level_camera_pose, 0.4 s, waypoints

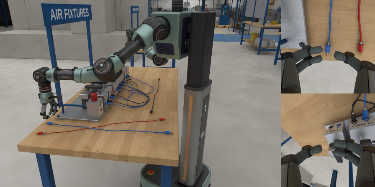R -100 402 1861, -13 92 38, -47 28 -84, 23, tips 0 -21 130, 12 19 131, -12 20 131. L -491 546 1058, 0 100 0, -15 0 -99, 23, tips 0 21 130, 12 -19 131, -12 -20 131. Base. Camera 584, 0 37 93, 100 1 0
R475601715487592538453528416023t500500500i500500500m500500500 L377636515500600500485500401023t500500500i500500500m500500500 B500500500

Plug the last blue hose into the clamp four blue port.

R475601715487592538454528416023 L377649515500600500485500401023i500499500
